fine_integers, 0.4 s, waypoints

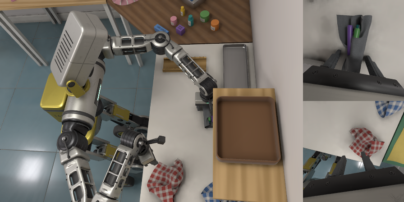R 335 -220 160, 17 0 -98, 48 -87 9, 46. L 552 71 13, 0 0 -100, -100 -1 0, 75. Base. Camera 549 -502 1222, -20 44 -88, 98 10 -17
33526,-21985,16025,29812,7849,2607,4589,55159,7136,1319,22368,-22045,-24,7452,0,0,0

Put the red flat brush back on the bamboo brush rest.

33525,-21985,16019,29812,7849,2605,4589,54586,8310,4641,22736,-22431,895,6652,0,0,0
